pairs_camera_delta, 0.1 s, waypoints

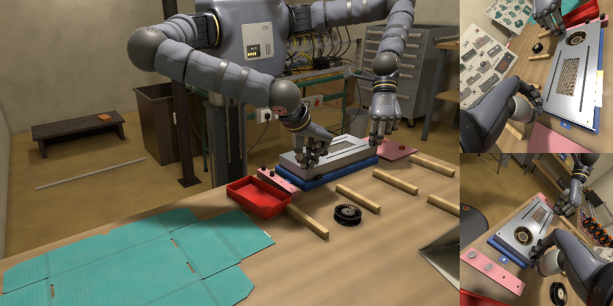R 196 26 851, 4 90 43, 81 -28 52, 3, tips 15 35 124, 25 53 126, 6 53 125, -10 43 56, -22 42 51. L 416 -37 964, 4 90 43, 28 -42 86, 4, tips 14 -36 124, 23 -55 125, 6 -53 125, -10 -43 56, -22 -42 51. Base. Camera 468, -4 -90 -43

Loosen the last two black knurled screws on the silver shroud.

R: position x=+0 y=-1 z=+1 rotation rx=-1.7 ry=-28.8 rz=-13.9 grip=-3 thumb thumb_x=+3 thumb_y=+12 thumb_z=-4 index index_x=-2 index_y=-9 index_z=-3 middle middle_x=+0 middle_y=-3 middle_z=-1 ring ring_x=+0 ring_y=+0 ring_z=+0 little little_x=+1 little_y=-1 little_z=+1 | L: position x=+0 y=-1 z=+0 rotation rx=-1.5 ry=-29.3 rz=-13.8 grip=-4 thumb thumb_x=+2 thumb_y=-12 thumb_z=-4 index index_x=-2 index_y=+7 index_z=-3 middle middle_x=+0 middle_y=+5 middle_z=-3 ring ring_x=+0 ring_y=+0 ring_z=+0 little little_x=+1 little_y=+1 little_z=+1 | base forward=+0 left=+0 turn_left=+0.0
